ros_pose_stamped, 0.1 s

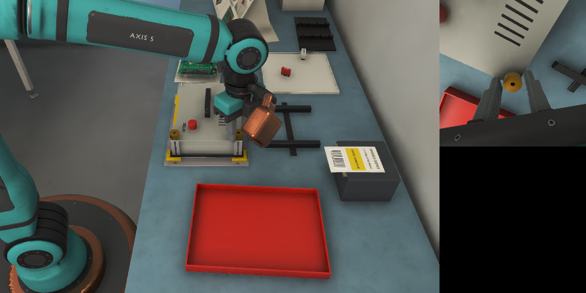R 552 181 75, 0 0 -100, 69 72 0, 32. Camera 582 -466 671, -8 70 -70, 99 11 0
pose: {position: {x: 0.5523, y: 0.1806, z: 0.0748}, orientation: {x: 0.373, y: 0.928, z: 0.000, w: 0.001}}
gripper: {position: 0.0323}

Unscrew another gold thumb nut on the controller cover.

pose: {position: {x: 0.5525, y: 0.1807, z: 0.0748}, orientation: {x: 0.635, y: 0.773, z: -0.001, w: 0.000}}
